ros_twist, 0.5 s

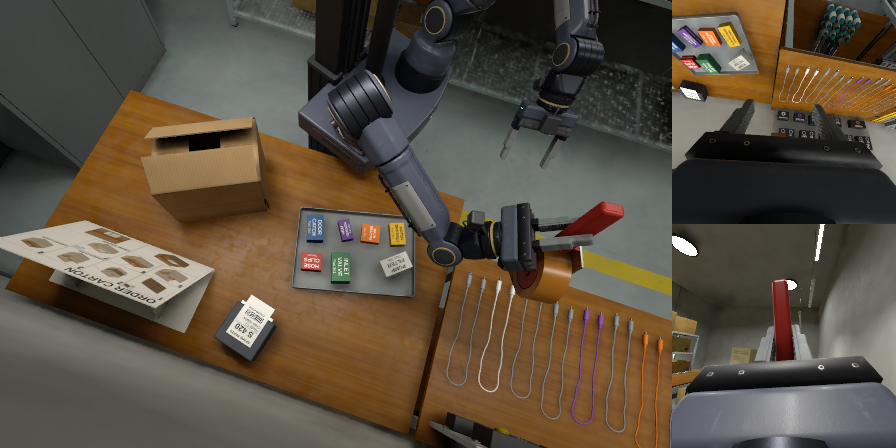R 569 -308 1372, 64 44 63, 45 -88 16, 22. L 453 -85 1170, 26 -51 -82, 89 45 0, 84. Base. Camera 358 -731 1937, -16 29 -94, 77 64 6

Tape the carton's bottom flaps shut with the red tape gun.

right_twist: {linear: {x: -0.001, y: -0.002, z: 0.000}, angular: {x: 0.00, y: 0.00, z: 0.00}}
right_gripper: {position: 0.000}
left_twist: {linear: {x: -0.001, y: -0.001, z: 0.000}, angular: {x: 0.00, y: 0.00, z: 0.00}}
left_gripper: {position: 0.084}
cmd_vel: {linear: {x: -0.045, y: -0.028}, angular: {z: -0.265}}
